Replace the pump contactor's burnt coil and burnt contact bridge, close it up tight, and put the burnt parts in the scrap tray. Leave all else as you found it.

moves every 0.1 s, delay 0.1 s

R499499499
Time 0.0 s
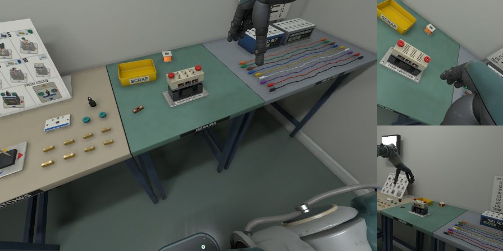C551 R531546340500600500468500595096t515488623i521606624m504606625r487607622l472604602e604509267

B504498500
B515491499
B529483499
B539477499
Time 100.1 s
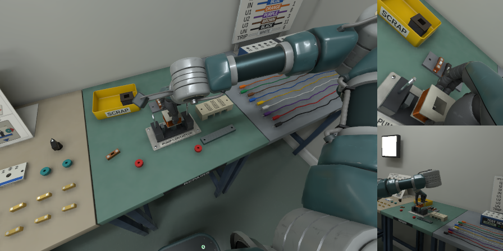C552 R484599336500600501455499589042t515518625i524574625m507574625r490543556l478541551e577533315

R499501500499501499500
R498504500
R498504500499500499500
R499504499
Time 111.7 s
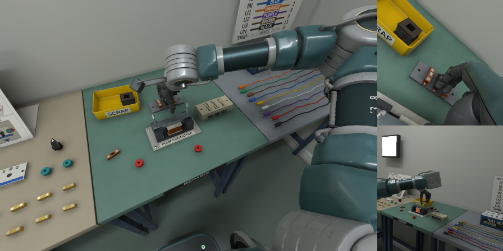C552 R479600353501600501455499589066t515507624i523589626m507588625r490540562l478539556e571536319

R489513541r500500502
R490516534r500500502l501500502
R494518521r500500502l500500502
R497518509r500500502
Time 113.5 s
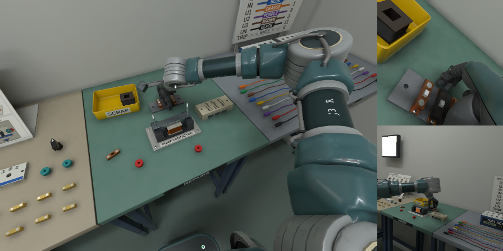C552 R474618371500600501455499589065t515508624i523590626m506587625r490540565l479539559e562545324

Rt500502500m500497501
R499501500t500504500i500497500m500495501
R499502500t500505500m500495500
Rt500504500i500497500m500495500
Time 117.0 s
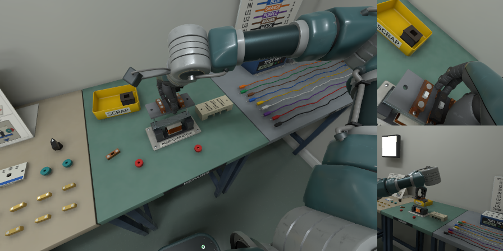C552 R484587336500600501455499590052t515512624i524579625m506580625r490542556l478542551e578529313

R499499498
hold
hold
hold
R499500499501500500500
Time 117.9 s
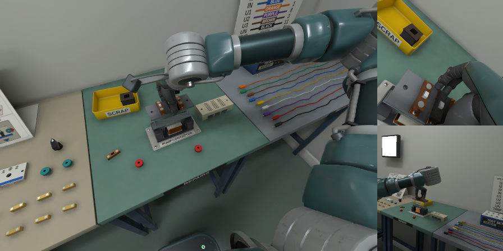C552 R483588336502600503455498589052t515512624i524579625m506580625r490542556l478542551e577529313

R500504498
R500503499
R499503499
R499502499
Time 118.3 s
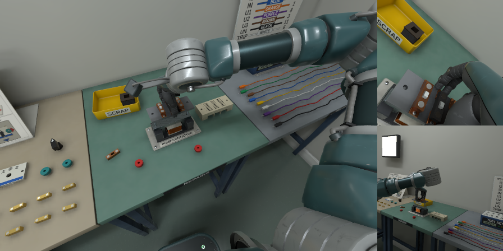C552 R483590336502600504455498589052t515512624i524579625m506580625r490542556l478542551e577530314

hold
hold
hold
R499507498
R499515498
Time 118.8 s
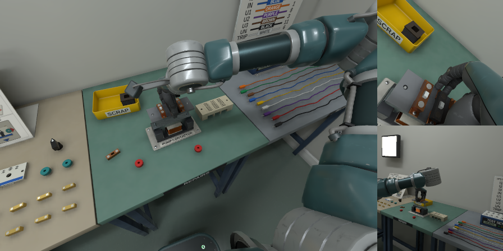C552 R483591336502600504455497589052t515512624i524579625m506579625r490542556l478542551e577530314

R499522499
R500522499
R500518499
R499512499
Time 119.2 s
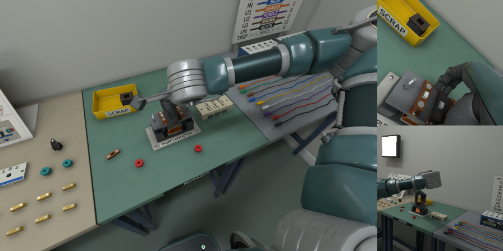C552 R483600336502600503455498589052t515512624i524579625m506579625r490542556l478542551e576534316

R499505498
hold
hold
R500501499
Rt501521497i499489499m500490498r500501500
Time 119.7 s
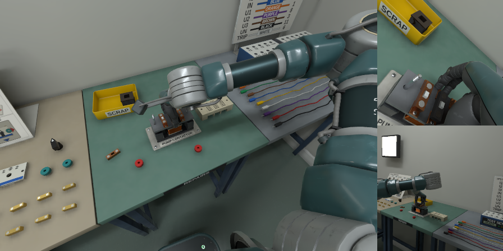C551 R483602336502600504455498589052t515512624i524579625m506579625r490542556l478542551e576536316

Rt500507500i500496500m500497500
Rt500499500i500501500m500501500r500499500
R499500499t500499500i500501500r500499500
R499498499t500499500i500502500m500502500
R500490498499500500500t500498500i500502500m500502500e502494497
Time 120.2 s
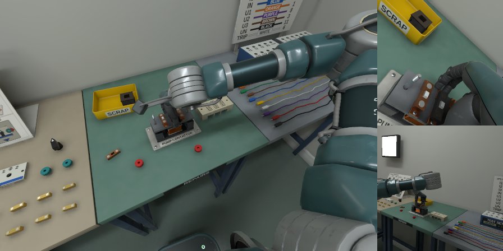C551 R483602336502600503455498589056t515510624i524581626m506581625r490542556l478542551e576536316

R500482498499500501500t500495500i500505500m500505500r500500501l500499501e505489494
R500478498499500502500i500506500m500505500r500499504l500500503
R500479498498500501500t500497500l500499504
R500486499t500499500m500502500r500499506l501497504
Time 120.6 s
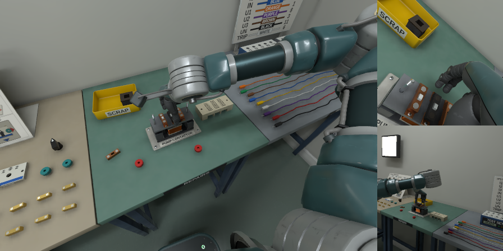C551 R484597336500600502455498589065t515506625i524586626m506586625r490541558l478541552e577532315

Rt500501500l501498504
Rt500501500r500500504l501499504
Rr500500502
Ri499500500r500500502
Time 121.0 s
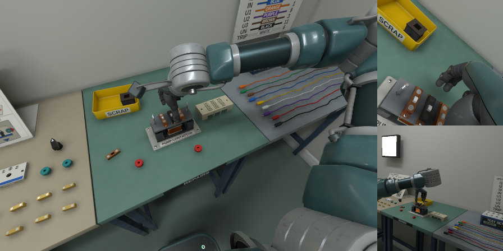C551 R484593336500600501455500590067t515506624i524588626m506588625r490540565l479539559e578531314

Rt500498500i498502500m500495499r500500501
Rt500493500i496508500m499478490
Rt500487499i494514499m499464473
Rt500485499i493514498m500465460
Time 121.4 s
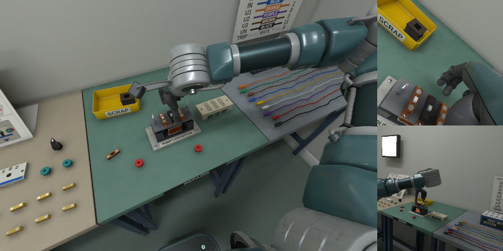C551 R484593336500600501455500590066t515501625i521594626m506571618r490540566l479539559e578531314

Rt500489499i496509498m498481467
Rm500493481
Ri498501500m501498493
Rm501499494
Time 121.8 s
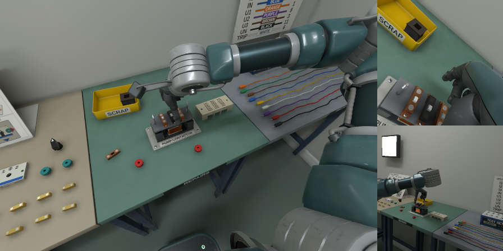C551 R484593336500600501455500590072t515488623i516606624m505544579r490540566l479539559e578531314

hold
R499501499t500508502i500498501
R499507499t500513501i500494501
R499514498t500515501i500488501
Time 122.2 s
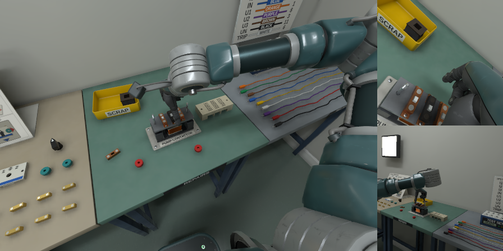C551 R484594336500600501455500590062t515495625i515601625m506543574r490540566l479539559e578532314

R499515498t500511500i500487500
R500512499t500511500i500489500
R500506499t500505500i500496500
Rt500505500i500495500
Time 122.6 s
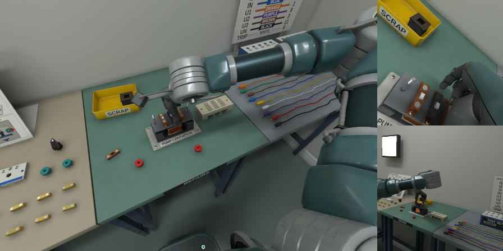C552 R484599336500600500455500589042t515508625i515587625m506543574r490540566l479539559e577534315

R499500498t500502500i500497500
Rt501510500i501489500m500500498r500500498l500501499
Rt500503500i500496500m500501500r499500500l500500501
R499499500t500503500i500495500m500500501r500500501l500500501
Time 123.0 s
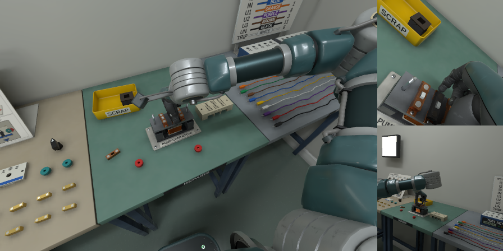C551 R484600336500600501455500590031t515515625i516579626m506543573r490540565l479539559e577534315

Rt500502500i500495500m500500501r500500501
Rt500503500i500495500
R499500499t500504500i500495500
Rt500504500i500495500
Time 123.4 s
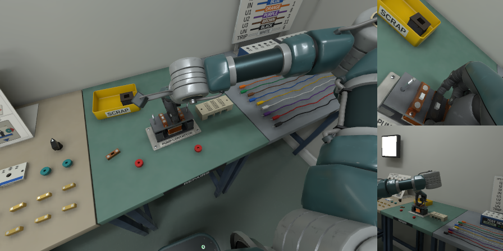C551 R484599336500600501455500590027t515517625i515575626m506543574r490540566l479539560e577534315

Rt500503499i500497499
Rt501510498i501490498m500500498r500500498l500500498
Rt501518497i502482496m500500497r500500497l501500497
Rt501520496i502479495m500500497r500500497
Ri502479495m500500497r500500497l501501497
Rt501521496m500500497r500500497
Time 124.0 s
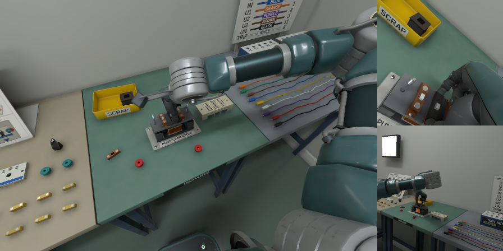C551 R483600336500600501455500590025t515519624i515573625m506543571r490540563l479539556e577534315

Rm500500497r500500497l500500498
Rt501521495m500500497r500500497l500500498
hold
R499498498m500500497r500501497l500501498
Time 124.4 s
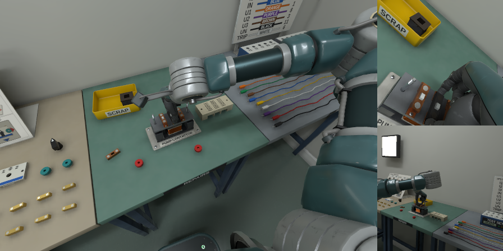C551 R484600336500600500455500590025t515519624i515574625m506544567r490540559l479540554e577534315

R499491498
R498481499m500500497l500501498
R495472501
R490472504m500501498r499501499l500501499
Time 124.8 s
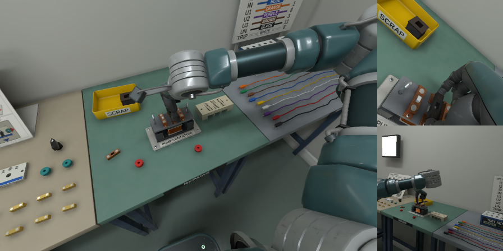C551 R483593336500600501456500590023t515520624i515573625m506544564r490541557l478541551e577532314

R477483510500501500500
R465497517500502500500e465492514
R455506522500502500500m500501500r500502499e455495517
R451508524501503500500
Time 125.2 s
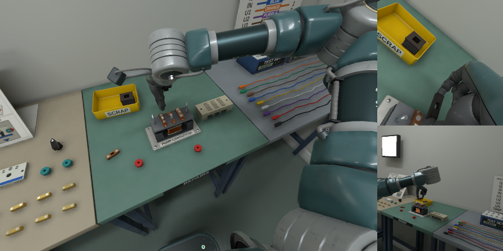C551 R472590342500600500457500590024t515520624i515573625m506545562r490542556l478542551e568529318

R450509524501503500500
R450509524501503501500
R451509524501504501500
R450509524501504501500
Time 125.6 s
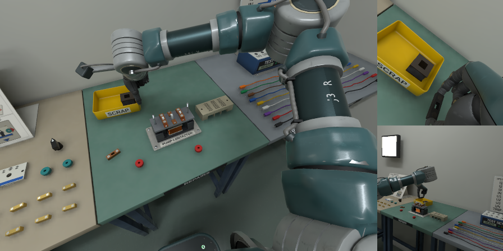C552 R452594352500600500461500592024t515520624i515573625m506545563r490543556l478542551e547529323

R450509525501503500500
R450509525501503500500
R454510523
R461512519501502501500
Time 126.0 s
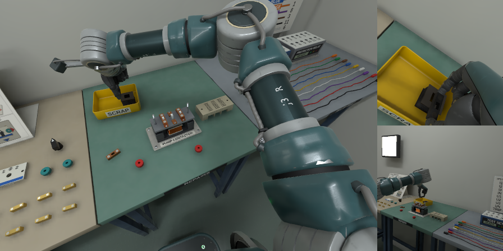C552 R431598363500600500465500594024t515520624i515573625m506545563r490543556l478542551e524535324

R474516513
R487518506
R496513502
hold
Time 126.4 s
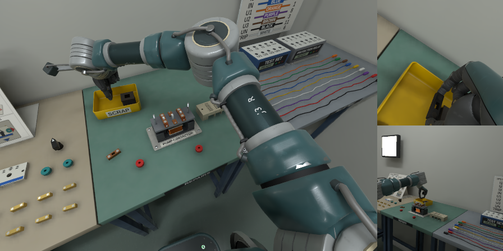C552 R421605368500600501467500594024t515520624i515573625m506545563r490543556l478542551e511541322

hold
hold
R500508499
R500517499
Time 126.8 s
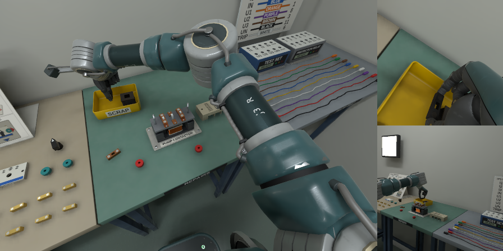C552 R421605368500600501467499594024t515520624i515573625m506545563r490543556l478542551e510542322

R500525499
R500525499
R500521499
R500513499500501500500
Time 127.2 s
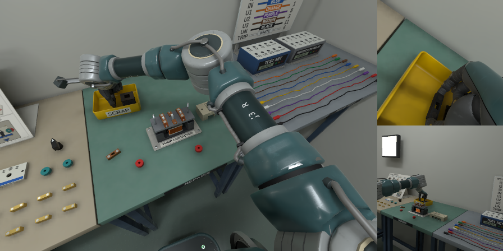C552 R421615368500600501467499594024t515520624i515573625m506545563r490543556l478542551e510547323

R500506499
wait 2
Rt501510498i501489498
R500500499t500501500i500500501
Rt500499500i500501500
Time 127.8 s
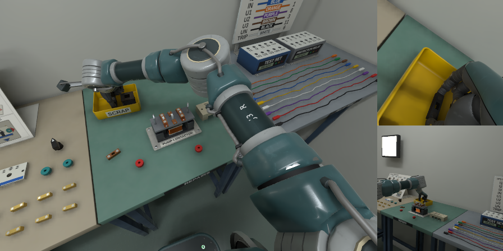C551 R421618368499600501467499595025t515520624i515573625m506545563r490543556l478542551e509549323

R500498499t500499500i500502500
R500490499t500499500i500502500
R500480498t500498500i500503500
R500470496500504500500t500493500i500508500m500499504r500498504l501498502
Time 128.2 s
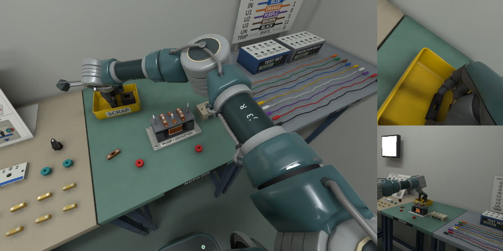C552 R421616368500600501467499595028t515517624i515576626m506545563r490543556l478542551e509548323

R501466493500508500500t500492500i500508500m500498507r500499503l501497503
R503475485500510500500m500498507r500498507l500498505
R505488476500512500500m500500506r500499504
R508498465500517500500m500500505r500500504l500500503
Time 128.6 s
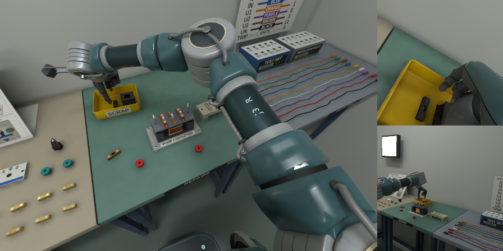C552 R422604365499600501476499597039t515510624i515584626m506543569r490542560l478539554e510541322

R510502455500523500500r500500502
R512503449500527499500r500500502l501500502
R512504447500530499500r500500502e483500493
R512505447500531499500t500501500r500500502l501500502e484519497
